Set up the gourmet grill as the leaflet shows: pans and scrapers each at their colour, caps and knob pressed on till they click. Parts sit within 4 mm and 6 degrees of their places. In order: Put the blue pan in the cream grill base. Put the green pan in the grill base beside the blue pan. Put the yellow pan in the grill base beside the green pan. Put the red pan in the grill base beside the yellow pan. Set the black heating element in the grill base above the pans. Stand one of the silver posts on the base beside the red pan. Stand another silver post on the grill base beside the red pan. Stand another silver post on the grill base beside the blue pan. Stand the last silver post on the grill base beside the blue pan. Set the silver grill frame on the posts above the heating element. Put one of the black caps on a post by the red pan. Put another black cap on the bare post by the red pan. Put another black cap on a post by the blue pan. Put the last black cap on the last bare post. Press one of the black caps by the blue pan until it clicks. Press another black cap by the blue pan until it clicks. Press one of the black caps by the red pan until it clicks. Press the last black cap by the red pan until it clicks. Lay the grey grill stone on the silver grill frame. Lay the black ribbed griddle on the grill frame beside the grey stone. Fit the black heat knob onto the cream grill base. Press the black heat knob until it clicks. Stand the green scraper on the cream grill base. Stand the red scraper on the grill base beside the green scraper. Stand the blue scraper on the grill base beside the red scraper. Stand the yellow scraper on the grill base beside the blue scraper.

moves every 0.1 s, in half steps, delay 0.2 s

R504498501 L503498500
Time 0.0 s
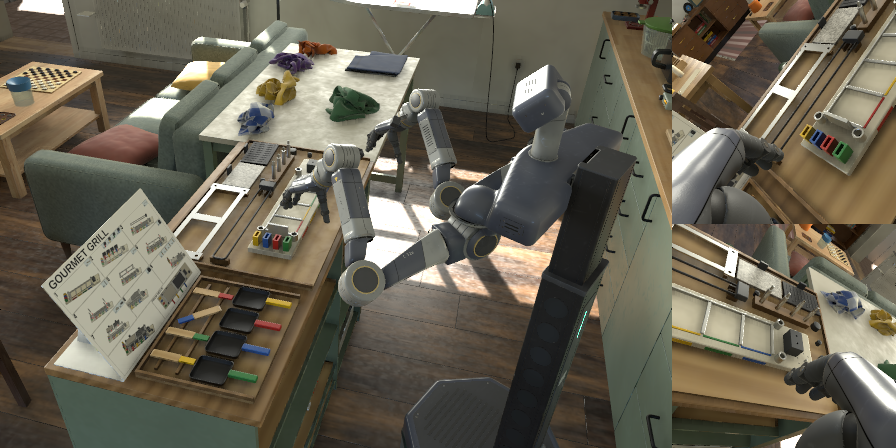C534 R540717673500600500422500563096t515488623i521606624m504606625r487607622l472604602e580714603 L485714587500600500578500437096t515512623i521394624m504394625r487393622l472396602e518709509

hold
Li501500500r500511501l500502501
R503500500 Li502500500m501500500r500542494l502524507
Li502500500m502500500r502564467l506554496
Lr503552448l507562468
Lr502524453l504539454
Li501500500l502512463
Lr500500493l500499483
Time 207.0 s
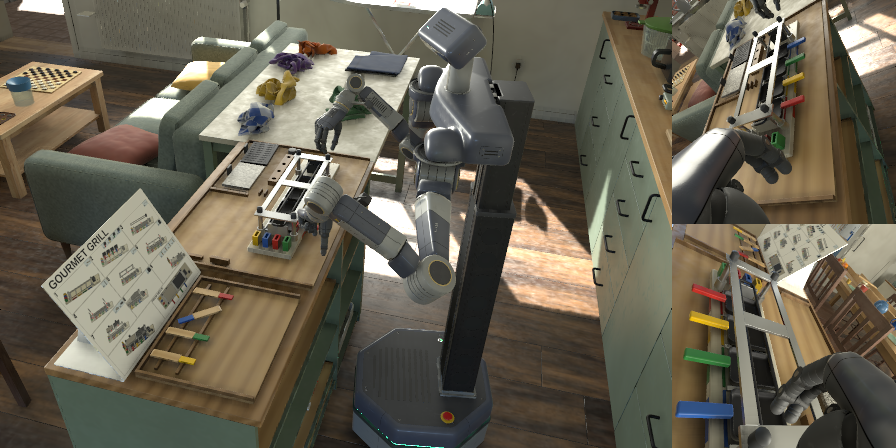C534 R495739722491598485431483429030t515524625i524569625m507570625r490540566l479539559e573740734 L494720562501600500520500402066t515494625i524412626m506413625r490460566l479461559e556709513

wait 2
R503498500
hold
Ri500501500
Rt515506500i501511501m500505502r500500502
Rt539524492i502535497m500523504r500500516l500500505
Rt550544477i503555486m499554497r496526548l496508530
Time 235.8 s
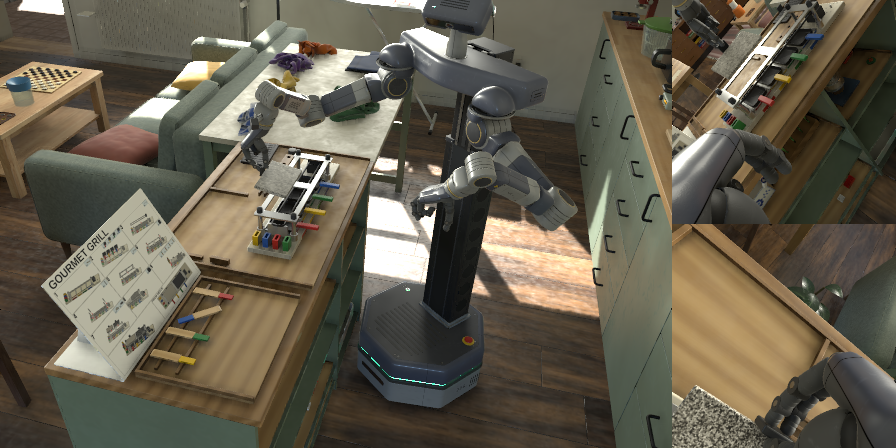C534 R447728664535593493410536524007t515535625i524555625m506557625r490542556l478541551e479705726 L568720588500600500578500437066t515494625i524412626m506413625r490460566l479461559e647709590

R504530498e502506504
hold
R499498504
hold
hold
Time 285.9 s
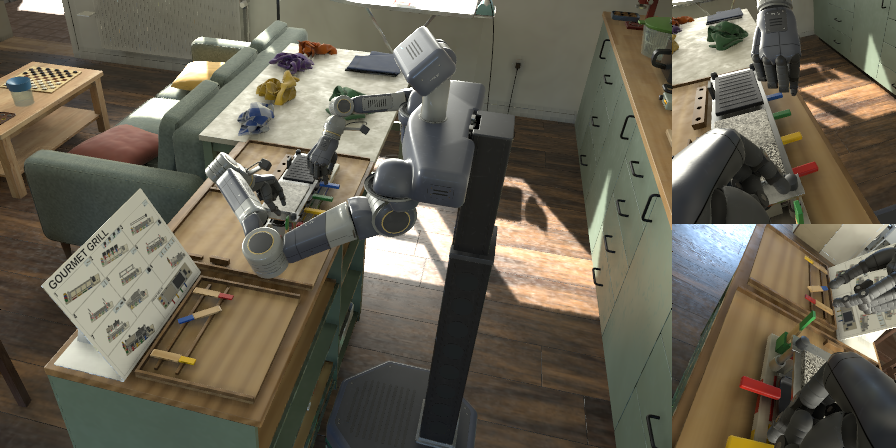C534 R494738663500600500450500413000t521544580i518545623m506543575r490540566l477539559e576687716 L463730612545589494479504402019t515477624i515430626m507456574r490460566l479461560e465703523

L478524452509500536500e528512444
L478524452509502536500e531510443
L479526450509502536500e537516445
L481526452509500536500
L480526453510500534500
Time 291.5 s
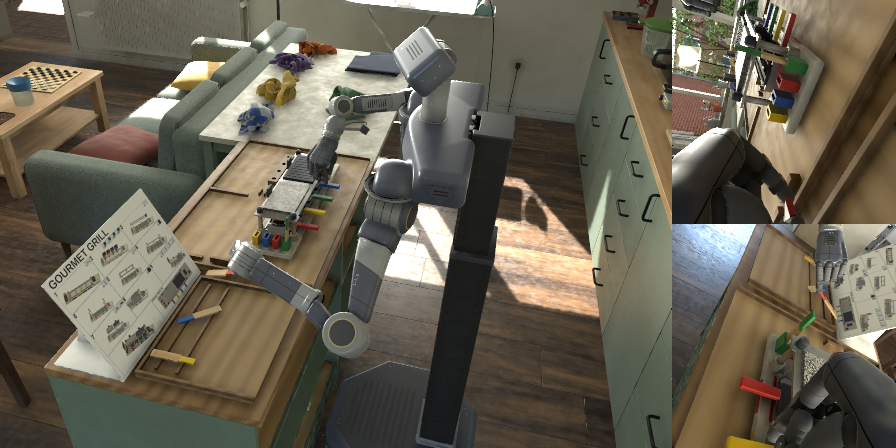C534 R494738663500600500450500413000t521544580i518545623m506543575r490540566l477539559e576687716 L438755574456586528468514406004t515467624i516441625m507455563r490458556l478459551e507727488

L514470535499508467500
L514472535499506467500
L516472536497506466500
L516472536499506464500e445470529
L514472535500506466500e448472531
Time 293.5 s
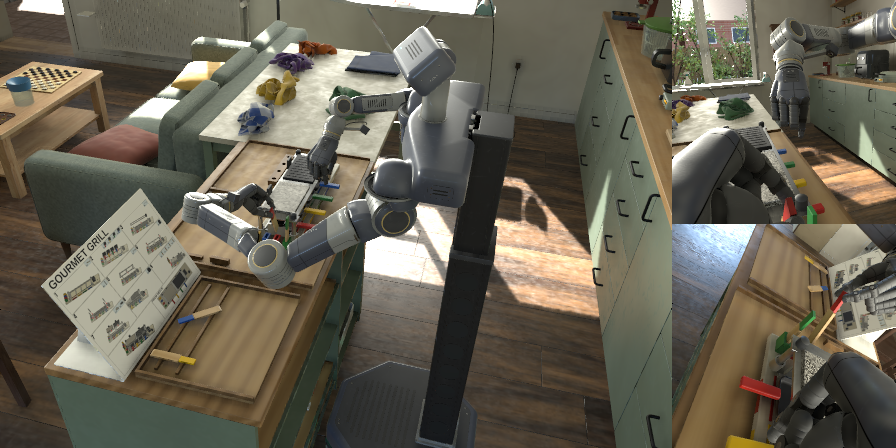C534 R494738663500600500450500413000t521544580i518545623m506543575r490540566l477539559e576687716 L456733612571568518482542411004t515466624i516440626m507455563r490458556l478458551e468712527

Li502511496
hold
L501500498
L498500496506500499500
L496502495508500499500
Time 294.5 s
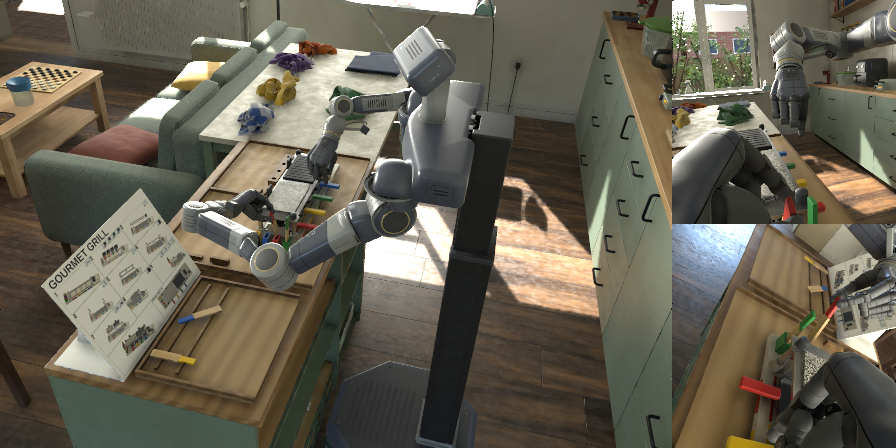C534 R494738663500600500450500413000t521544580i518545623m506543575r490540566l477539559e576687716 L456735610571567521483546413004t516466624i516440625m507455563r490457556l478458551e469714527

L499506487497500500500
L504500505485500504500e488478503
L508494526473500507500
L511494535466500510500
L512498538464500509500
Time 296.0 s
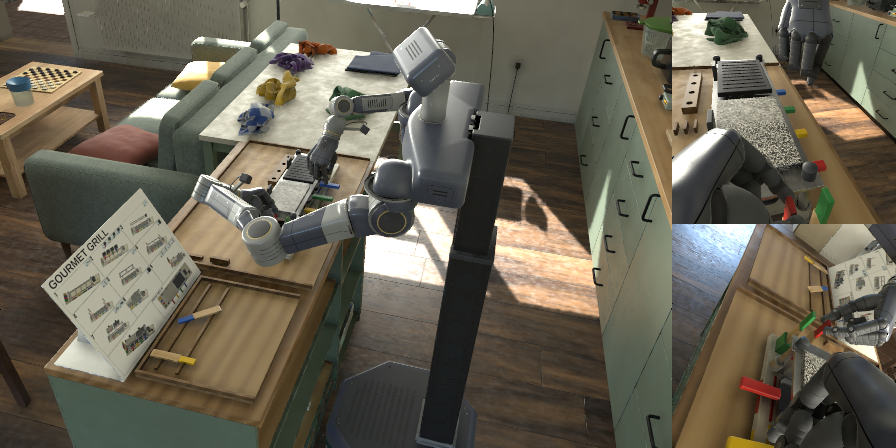C534 R494737663500600500450500413000t521544580i518545623m506543575r490540566l477539559e576687716 L458742620564576492480506402004t516467624i516441625m507455563r490457556l478458551e463703537

Lt501492498i501507498
Lt500497499i500503499
L502498497t500501500i500499500
Lt500502500i500498500
Lt500503500i500497500
Lt500504500i500496500
L501498498t499509500i499491500m500501505r500500503l501502503
Lm500501504r500501503l500501503
Lm500500506r500502507l500501504
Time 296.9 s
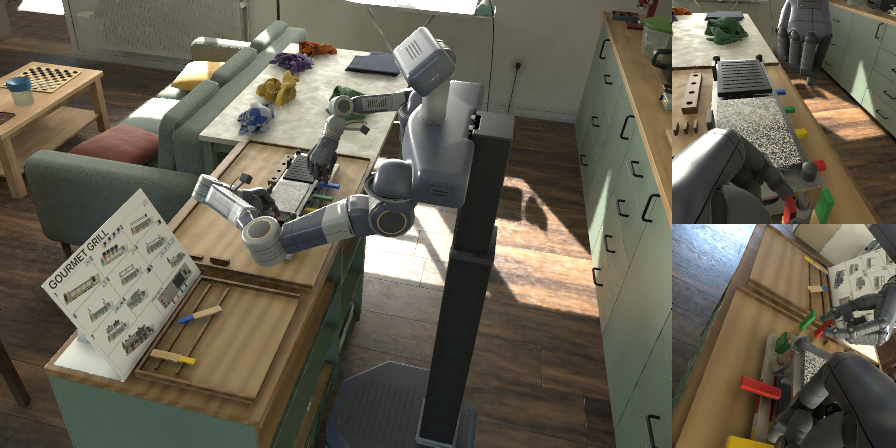C534 R494738663500600500450500413000t521544580i518545623m506543575r490540566l477539559e576687716 L458742620564576492480506402009t516470624i516437625m507455563r490457556l478458551e463703537

Lm499500506r500501503l500501502
Lm499500506l501502504
Lm500500502r500500502
Lm500500502l501501503
Lm500500502
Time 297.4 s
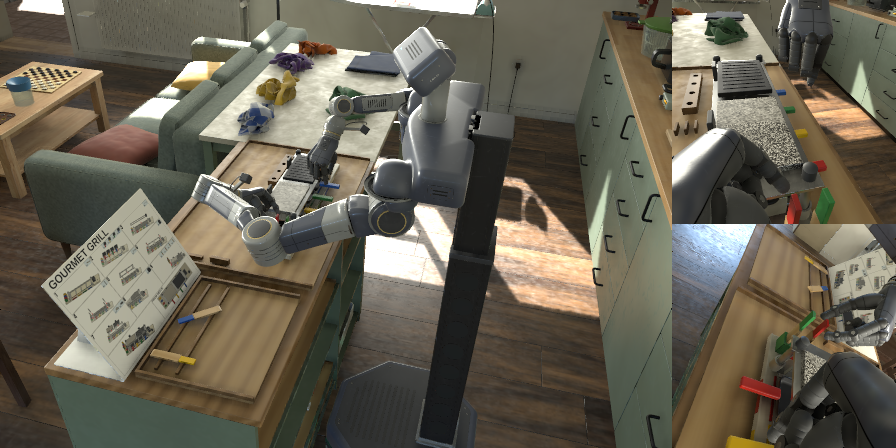C534 R494738663500600500450500413000t521544580i518545623m506543575r490540566l477539559e576687716 L458742620564576492480506402020t515478624i515428625m506456572r490459561l478461556e463703537

L502494497r500500502l500500502
L502474497r500500502
L500456493500498500500m500500501r500500502
L488456472500492507500
L474470447499486514500e501476437
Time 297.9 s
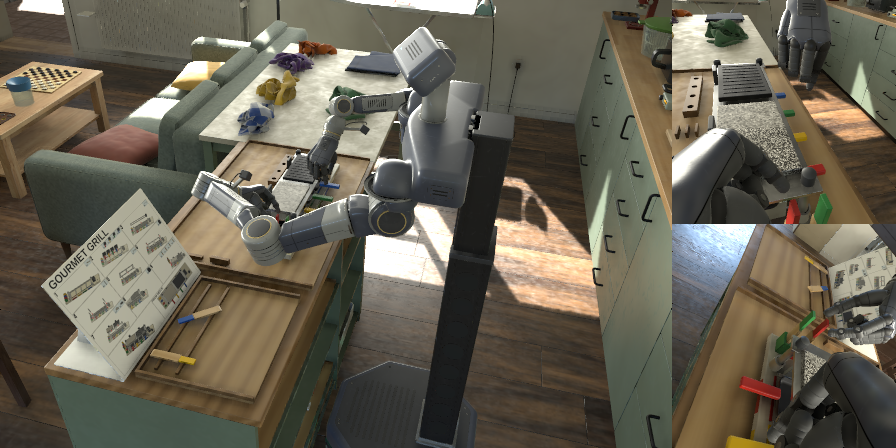C534 R494738663500600500450500413000t521544580i518545623m506543575r490540566l477539559e576687716 L458737620564576492480506402020t515478624i515428625m506456574r490459565l479461560e462701536

L463494424498480520500
L457518412496478522500
L454528410496476522500
L454528413498476523500e533502420
L456528414497476525500e538500424
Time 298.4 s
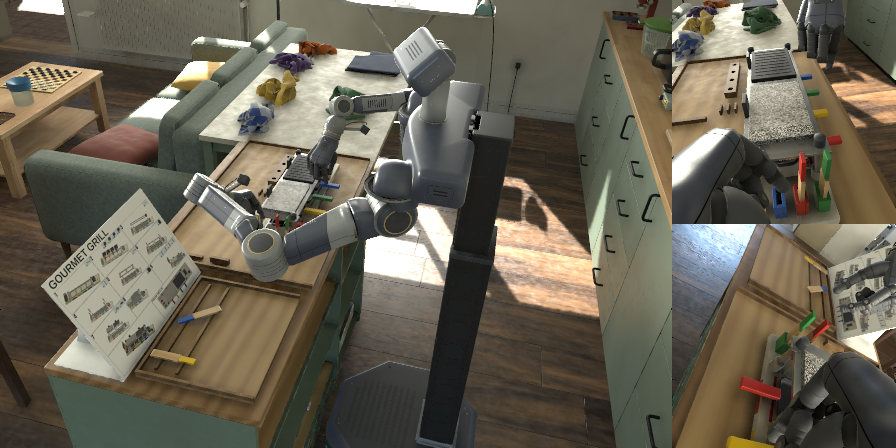C534 R494737663500600500450500413000t521544580i518545623m506543575r490540566l477539559e576687716 L447738600550587501498502400020t515478624i515428625m506456574r490459566l479461560e467700514

L457530412497476525500e540502430
L457530412498476523500
L456530411495478524500
L454528413495478524500
L456528414497476525500e548512454
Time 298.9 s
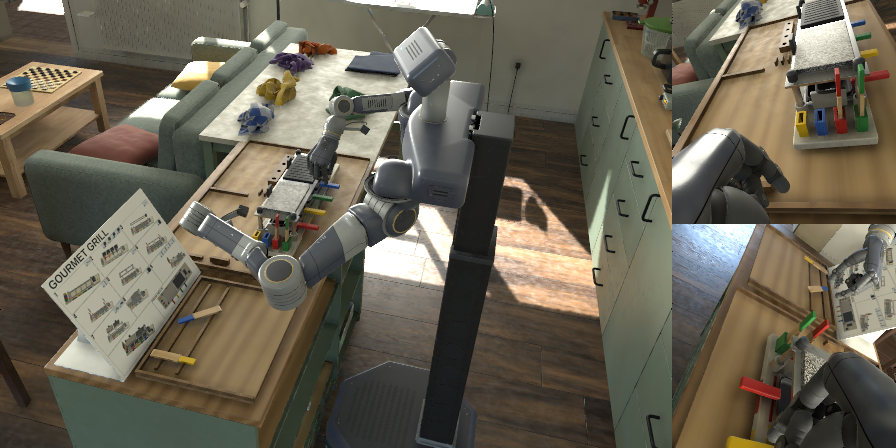C534 R494737663500600500450500413000t521544580i518545623m506543575r490540566l477539559e576687716 L435745579530595507519501402020t515478624i515428625m506456574r490459566l479461560e476701498

L458530415497476525500e548510458
L458530415498476523500e547514465
L458530418498478523500
L461532425496480522500
L474534451497486515500
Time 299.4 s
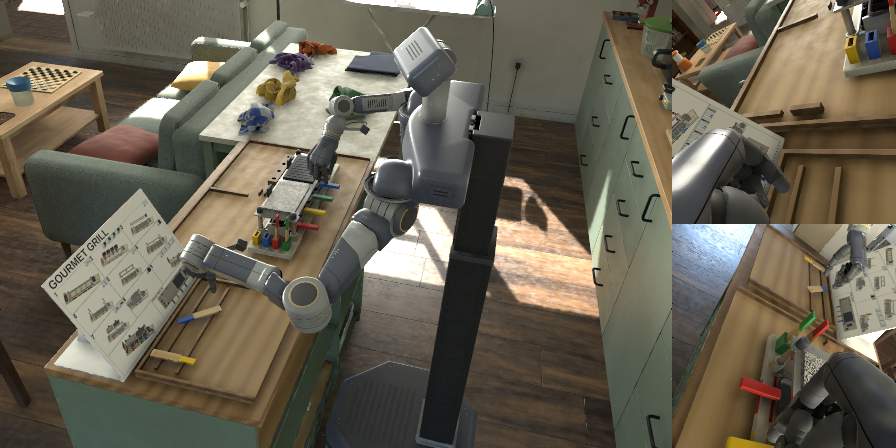C534 R494737663500600500450500413000t521544580i518545623m506543575r490540566l477539559e576687716 L419755553503600508542506409020t515478624i515428625m506456574r490459566l479461560e492706484

L488534476498492506500
L497522490
L501506498499500502500
hold
hold
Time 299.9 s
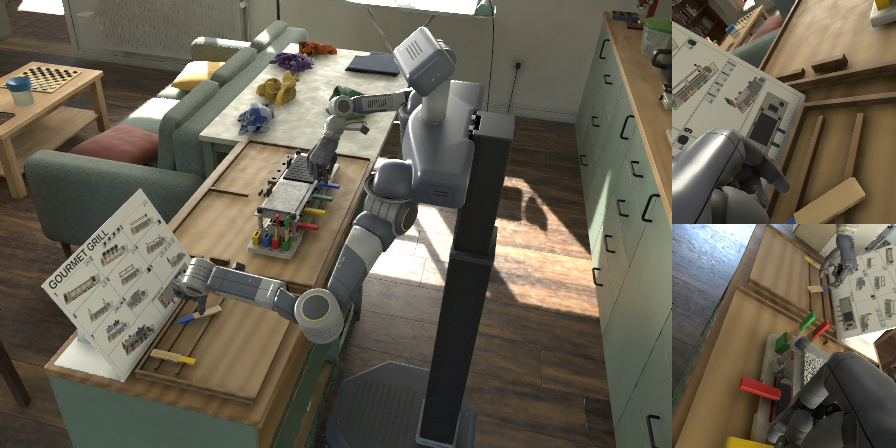C534 R494737663500600500450500413000t521544580i518545623m506543575r490540566l477539559e576687716 L415762546496600507548508413020t515478624i515428625m506456574r490459566l479461560e496710484

hold
hold
L502498501
hold
L502498501
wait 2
L503518502t500496500i500505500e500504503
L505538504t500497500i500504500e503514507
L504542501t501492499i501508499m500500498r500500498l500499498e503520510
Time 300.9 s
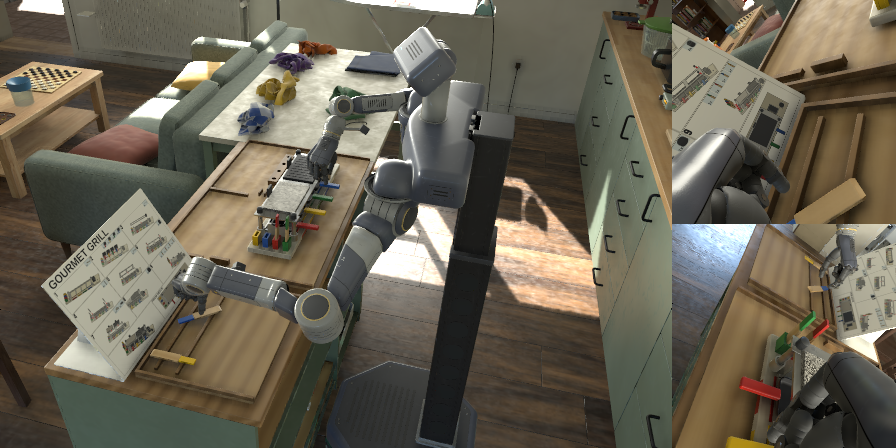C534 R494737663500600500450500413000t521544580i518545623m506543575r490540566l477539559e576687716 L415763546496600506548508412019t515477624i515429626m506456574r490459566l479461560e496711484

L503534500t500499500i500502500m500501500r500501500l501500500e501518508
L502520501t500496499i500505499m500500499l501500499e498510506
L501506498500498500500t499501500i499498500m500500501l500500501
Lr500500501
L503498500
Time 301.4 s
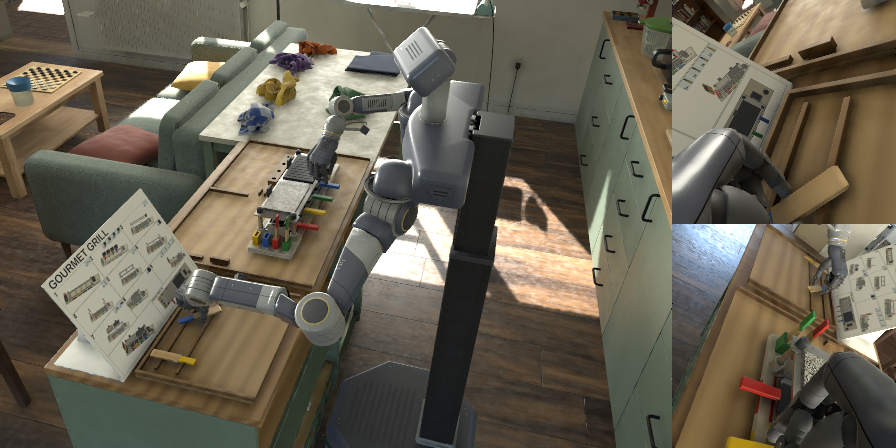C534 R494737663500600500450500413000t521544580i518545623m506543575r490540566l477539559e576687716 L415771546496600507548508413011t515472624i515435625m506457573r490460565l479461559e497714485

Lt500498501i500503501
Lt500497500i500504500
Lt500496500i500505500
Lt500495500i501507500
Lt501497499i501505499
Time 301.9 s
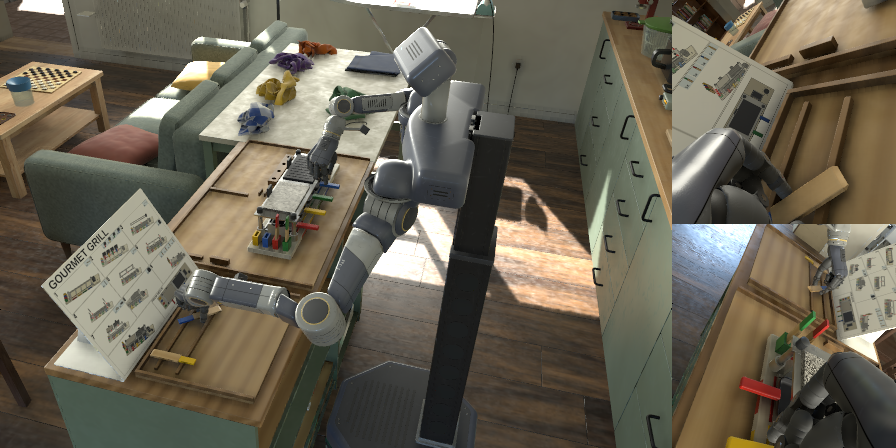C534 R494737663500600500450500413000t521544580i518545623m506543575r490540566l477539559e576687716 L415771546496600507548508413010t515471624i515436626m506457574r490460566l478461560e497714485

Lt501493498i502508497m500500498r500499498l501500498
Lt501489496i502512495m500500497r500500497
Lt501488497i501510497l501500497
Lt501488497i501510497m500500497r500500497
Lm500500497r500500497l501500497
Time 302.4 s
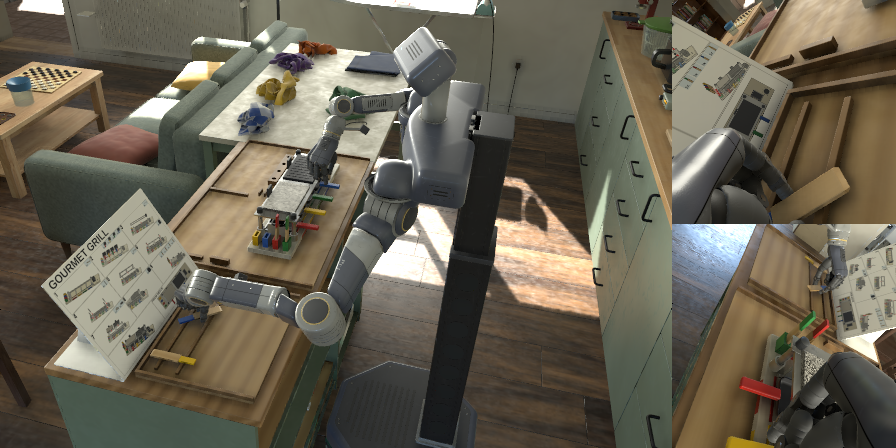C534 R494737663500600500450500413000t521544580i518545623m506543575r490540566l477539559e576687716 L415771546496600507548508413008t515470624i516438625m506456572r490460564l479461558e497714485

Lm500500497r500500497
hold
Lm500500497r500500497l500500498
L503494500
L503478500
L501464498500494500500m500500497r500499498l500499498
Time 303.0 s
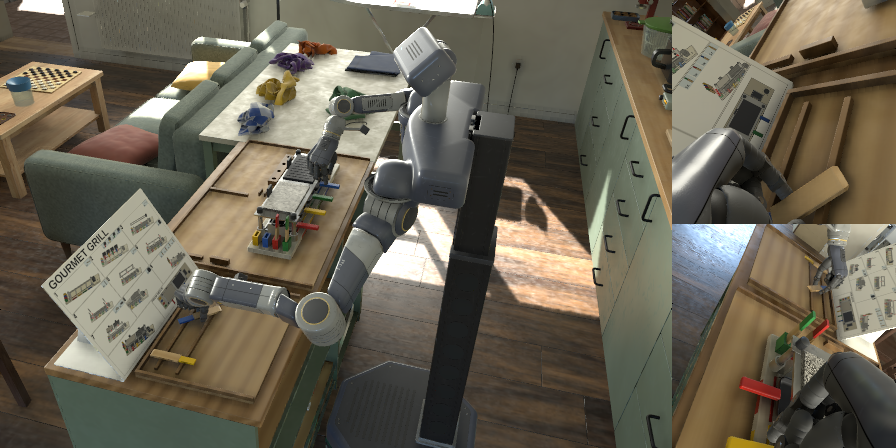C534 R494737663500600500450500413000t521544580i518545623m506543575r490540566l477539559e576687716 L415771546496600507548508413008t515470624i515438625m507456567r491460559l479461554e497714485

L501474498500482500500
L502490501500470500500
L503496502502466501500m500499498r499499499l500499499e513488485
L502496501502464501500
L503496500500464500500
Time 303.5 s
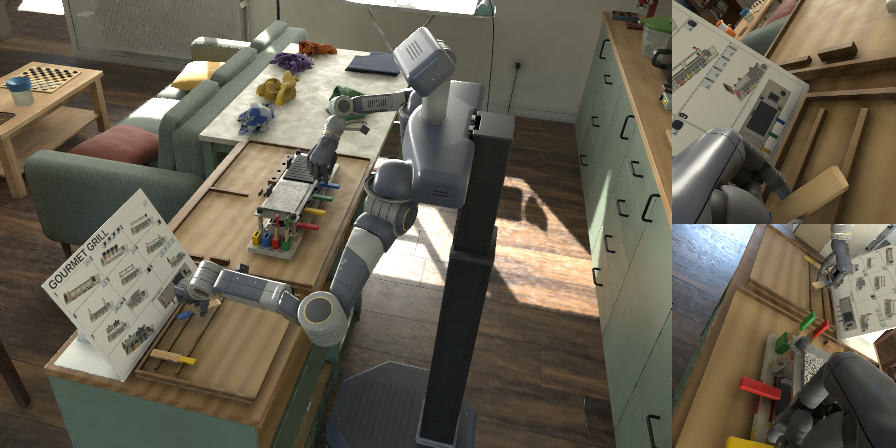C534 R494737663500600500450500413000t521544580i518545623m506543575r490540566l477539559e576687716 L415766546495600506562508422008t515470624i515438625m507456564r491459557l479460552e499711482

L503496502500464500500r500498499l500499500
L502496501500462500500
L503498500500462500500
L503498500500464500500
L503496500500464500500
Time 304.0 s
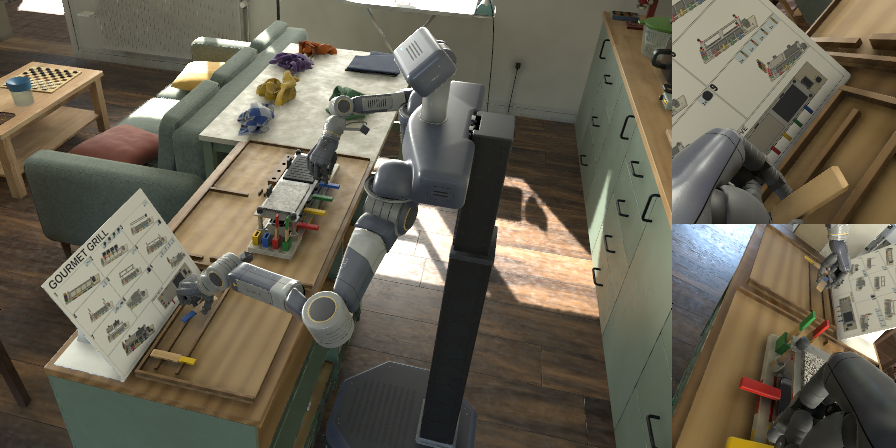C534 R494737663500600500450500413000t521544580i518545623m506543575r490540566l477539559e576687716 L415765547493600504583508445008t515470624i515438625m507455562r490457556l478458551e501709480

L502496501502462501500
L502498501502462501500
L500498500500464500500e490522520
L503498500498464499500
L502496501500464500500
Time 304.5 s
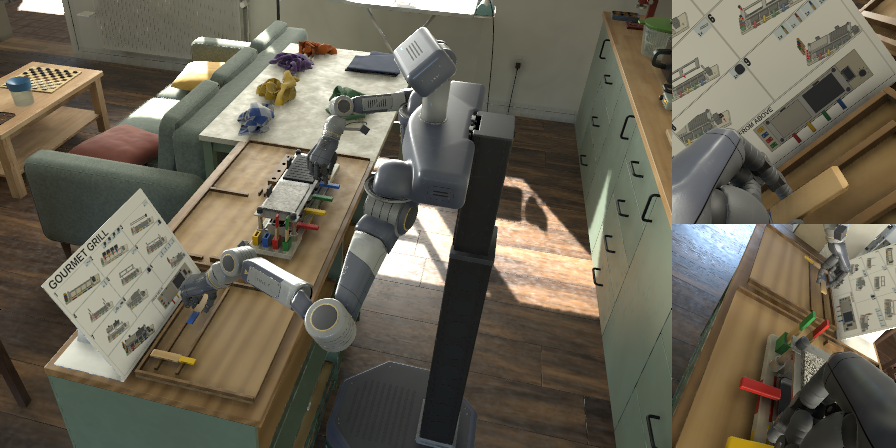C534 R494737663500600500450500413000t521544580i518545623m506543575r490540566l477539559e576687716 L416765547492600502598509480008t515470624i515438625m507455562r490457556l478458551e501718485

L502496501500464500500
L503498500500464500500
L502498501500464500500
L502498501500464500500e473508527
L501496498500464500500
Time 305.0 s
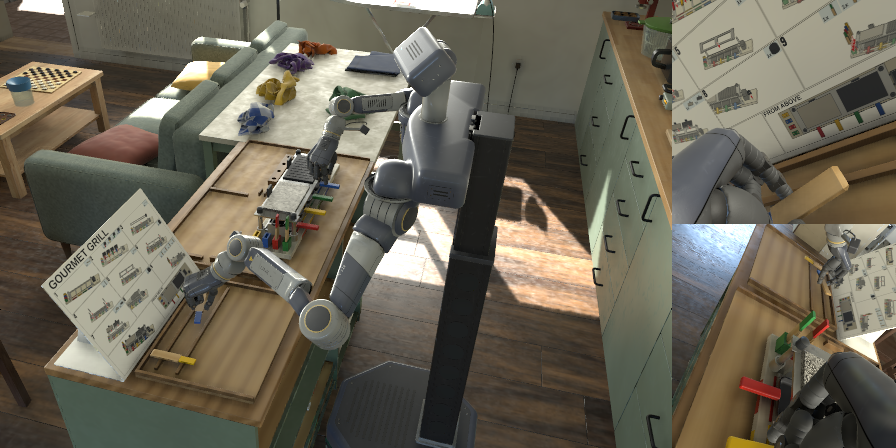C534 R494737663500600500450500413000t521544580i518545623m506543575r490540566l477539559e576687716 L416764547492600499599508515008t515470624i515438625m507455562r490457556l478458551e497724492

L501496498500464500500
L502498501500464500500
L502498501498464499500
L502496501498464499500e469500532
L503498500500464500500
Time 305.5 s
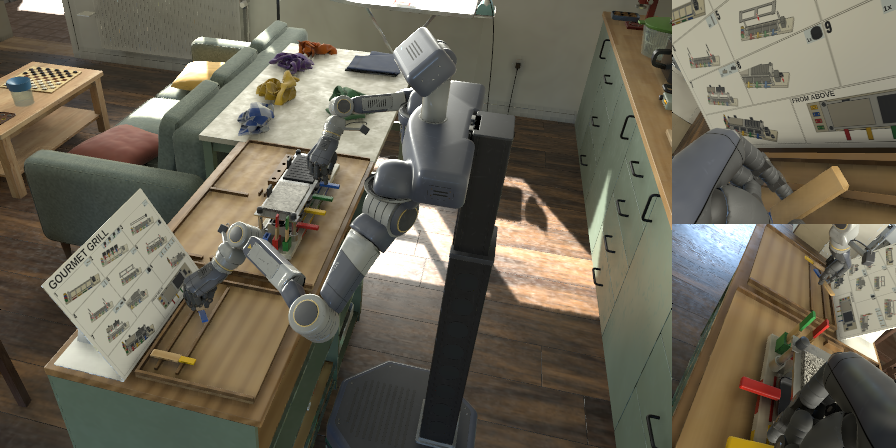C534 R494737663500600500450500413000t521544580i518545623m506543575r490540566l477539559e576687716 L416764547493600497587508548008t515470624i515438625m507455562r490457556l478458551e490726500

L501498498500464500500
L501498498500464500500
L502496501500464500500
L502496501500464500500e473494535
L501496498500464500500
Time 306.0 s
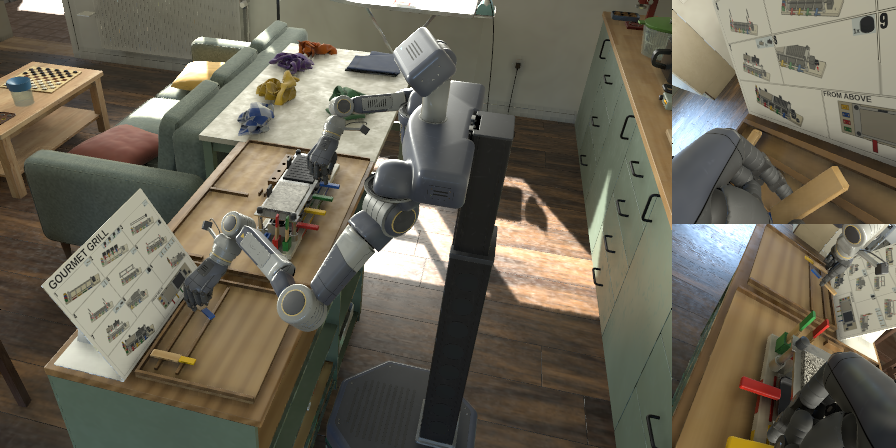C534 R494737663500600500450500413000t521544580i518545623m506543575r490540566l477539559e576687716 L416763547494600495566508575008t515470624i515438625m507455562r490457556l478458551e484727509

L501498498500464500500
L503498500500464500500
L501498498500464500500
L500504500500468500500
L500520500500480500500
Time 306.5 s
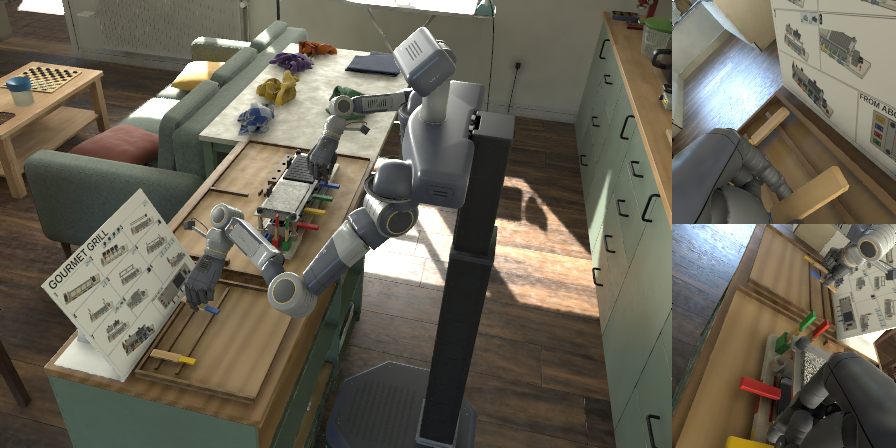C534 R494737663500600500450500413000t521544580i518545623m506543575r490540566l477539559e576687716 L416763547497600493536508593008t515470624i515438625m507455562r490457556l478458551e478725519

L501532498500490500500e499502512
L504524498
hold
L501500498500500500500
hold
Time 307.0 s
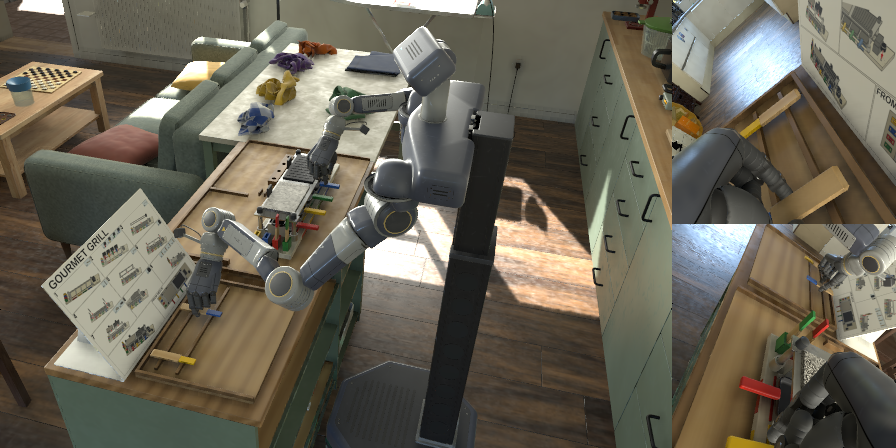C534 R494737663500600500450500413000t521544580i518545623m506543575r490540566l477539559e576687716 L416768547498600493523508597008t515470624i515438625m507455562r490457556l478458551e478726522

hold
L500504497501500498500
L499510494502500497500
L501512496502500497500
L502514497
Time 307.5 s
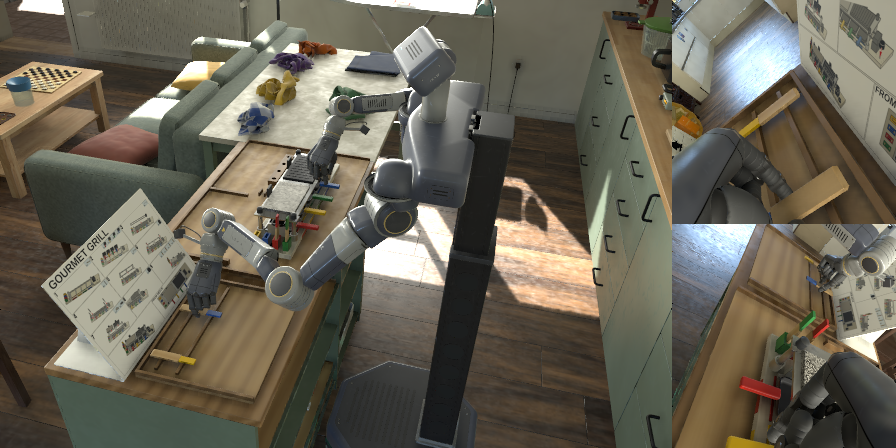C534 R494738663500600500450500413000t521544580i518545623m506543575r490540566l477539559e576687716 L415769547499600493522507597008t515470624i515438625m507455562r490457556l478458551e478726522

hold
hold
hold
hold
hold
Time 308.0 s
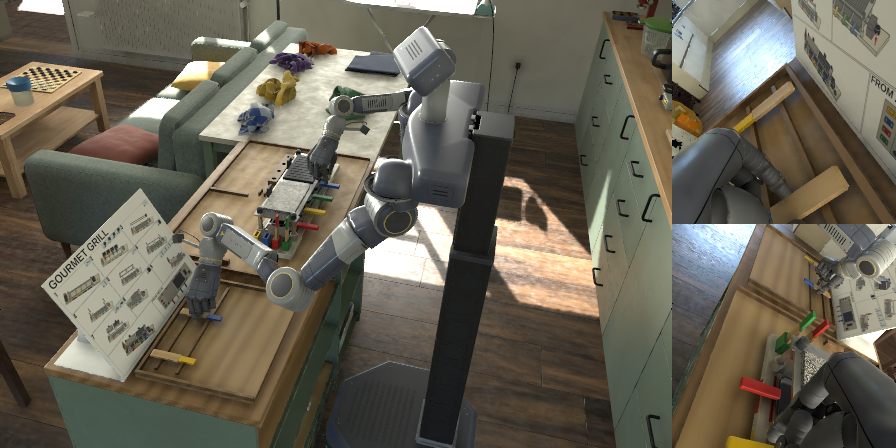C534 R494738663500600500450500413000t521544580i518545623m506543575r490540566l477539559e576687716 L415771546500600494523506597009t515470624i515438625m507455562r490457556l478458551e478727522

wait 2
Lt501494499i501505499
Lt500499500i500501500
L501498498t500501500i500498500
Lt500503500i500497500
Lt500504500i500496500
Lt500505500i500495500m500501503r500501502l500501501
Lm500502507r500503503l501502505
Li500497500m500502507r500502506l500501503
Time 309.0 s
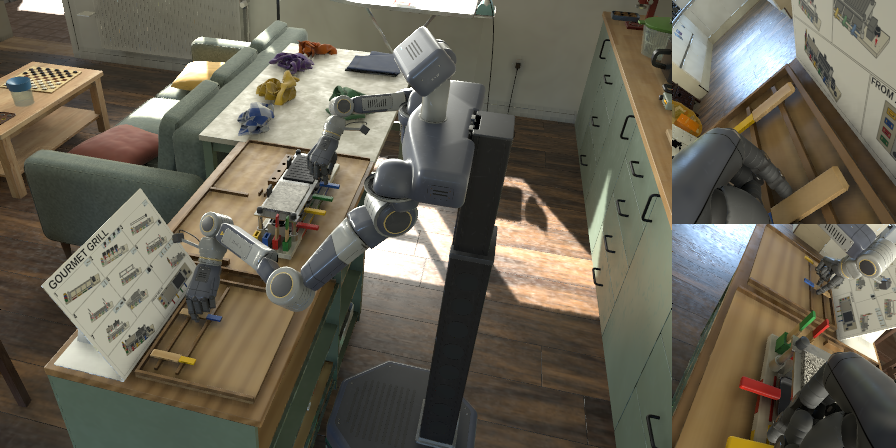C534 R494738663500600500450500413000t521544580i518545623m506543575r490540566l477539559e576687716 L415771546500600494523506597015t515474624i515433626m507455563r490457556l478458551e478727522

Lm500501507r500501504l501501505
Lm499499505l500501504
Lm499499504r500500502
Lr500500502l500501502
L502486497r500500502
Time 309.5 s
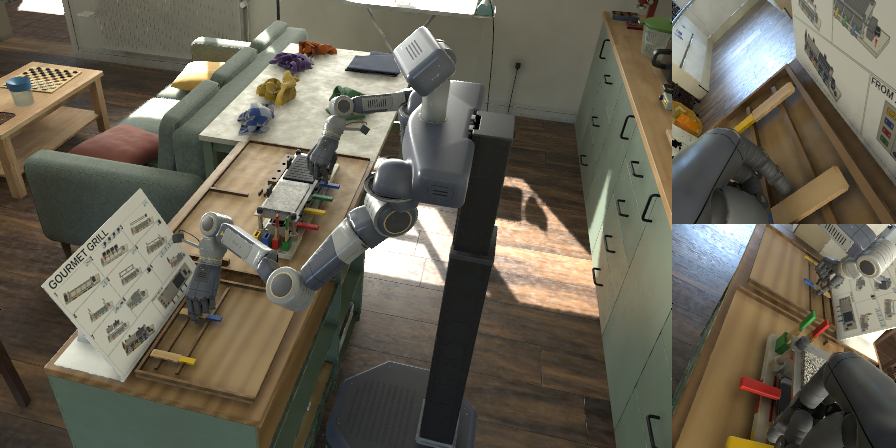C534 R494738663500600500450500413000t521544580i518545623m506543575r490540566l477539559e576687716 L415771546500600494523506597018t515477624i515429626m506457573r490459562l478461558e478727522

L502462497r500500502l501500501
L501452498500506500500r500500502
L503462500500518500500r500500502
L504476498501528498500
L505488496501534498500e512498467
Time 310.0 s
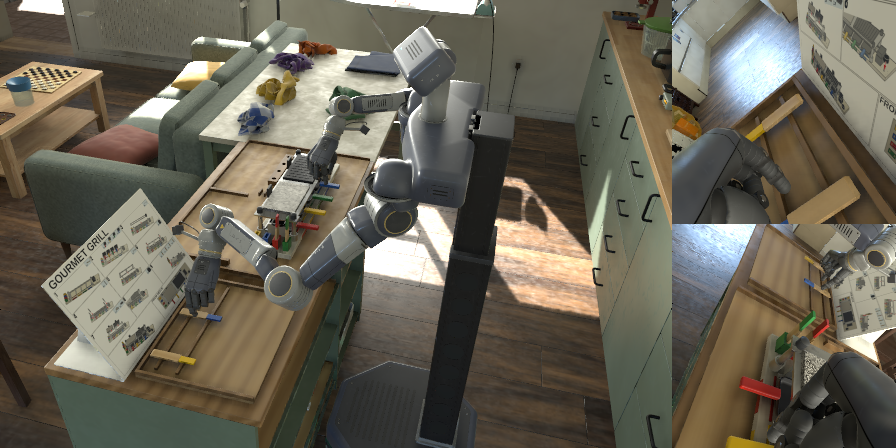C534 R494738663500600500450500413000t521544580i518545623m506543575r490540566l477539559e576687716 L415763546500600494529506596018t515477624i515429626m506457574r490460565l479461559e477725520

L505498496500536500500e513498465
L504500498500536500500
L506498499501536498500
L506498499501536498500
L504500498500536500500
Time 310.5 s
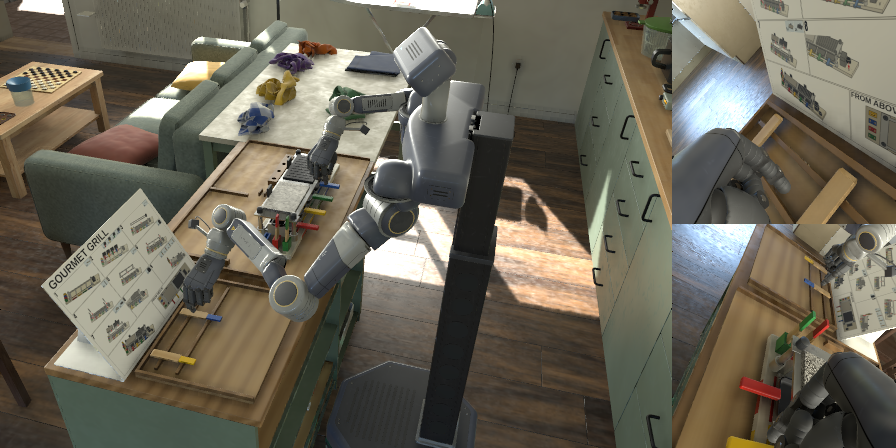C534 R494737663500600500450500413000t521544580i518545623m506543575r490540566l477539559e576687716 L416761546499600494559505581018t515477624i515429626m506457574r490460566l479461559e482725510

L504500498500536500500
L504498498501536498500e522496466
L506498499501536498500
L504498498500536500500
L505500496500536500500
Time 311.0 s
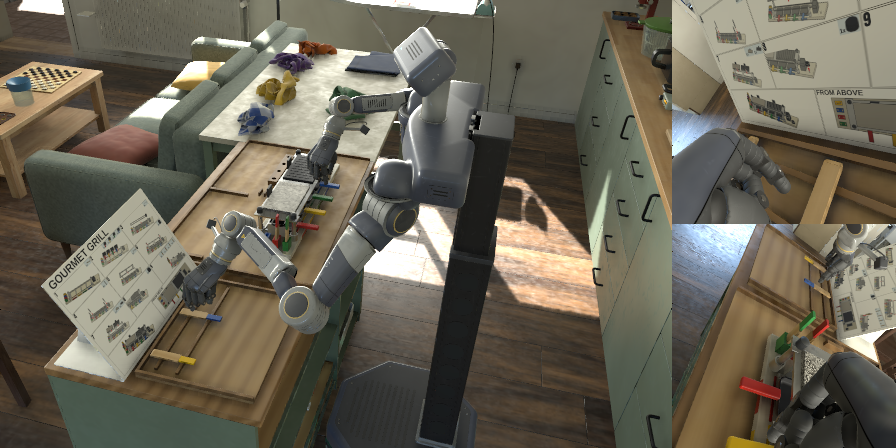C534 R494737663500600500450500413000t521544580i518545623m506543575r490540566l477539559e576687716 L417761546498600495583504555018t515477624i515429626m506457574r490460566l479461559e488725502

L505500496501536498500
L506498499501536498500e522488469
L506498499500536500500
L504498498500536500500
L504498498501536498500
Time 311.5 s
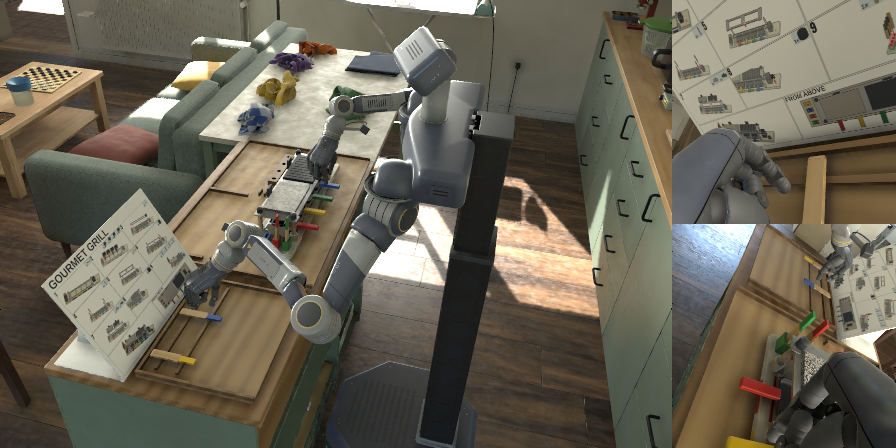C534 R494737663500600500450500413000t521544580i518545623m506543575r490540566l477539559e576687716 L418761546497600496597504523018t515477624i515429626m506457574r490460566l479461559e495723493

L504498498501536498500
L504498498500536500500
L504498498500536500500e513480475
L504498498501536498500
L504498498501536498500
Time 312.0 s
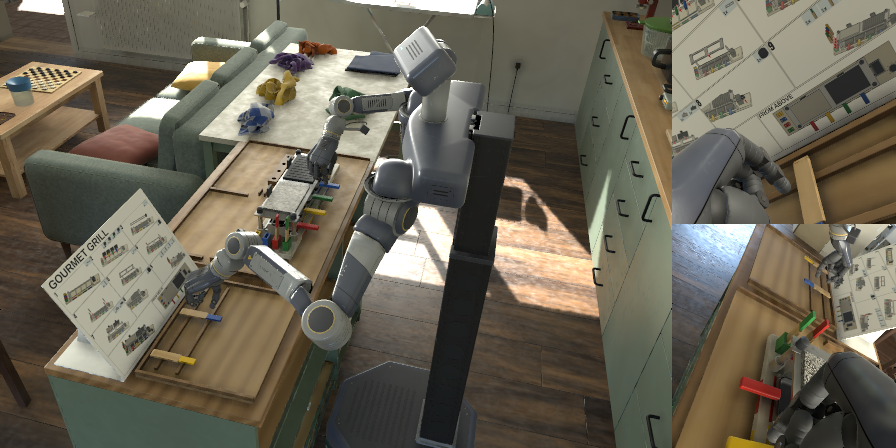C534 R494738663500600500450500413000t521544580i518545623m506543575r490540566l477539559e576687716 L418761545497600496599503488018t515477624i515429626m506457574r490460566l479461559e500720487

L506498499501536498500
L504498498500536500500
L504498498500538500500
L504498498501538498500
L504498498501536498500
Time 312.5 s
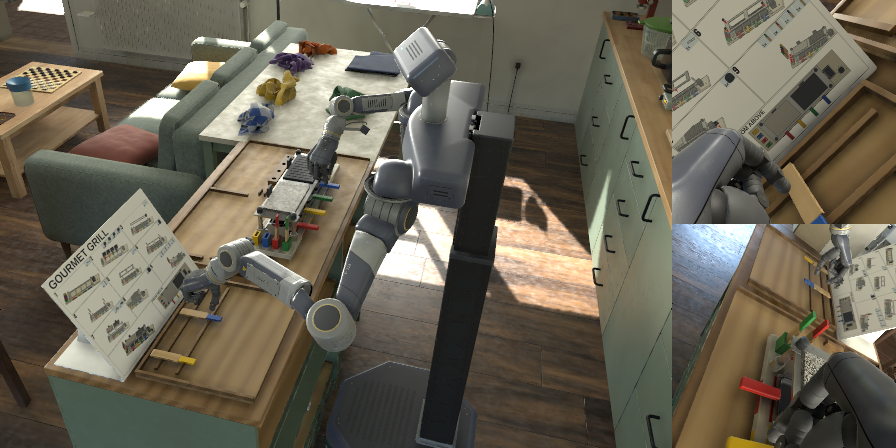C534 R494737663500600500450500413000t521544580i518545623m506543575r490540566l477539559e576687716 L419761545497600498589502455018t515477624i515429626m506457574r490460566l479461559e503715482

L506498499500536500500e495484494
L506498499500536500500
L506500499501536498500
L504498498501538498500
L504498498500538500500
